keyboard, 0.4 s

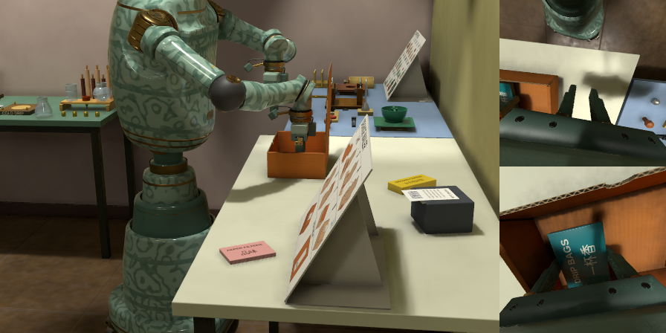R 139 576 1931, -1 100 0, 15 0 99, 83. L 71 472 2198, 0 100 0, 26 0 96, 26. Base. Camera 610, -1 29 96, 100 2 0

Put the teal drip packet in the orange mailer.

R> d1 f11 z15
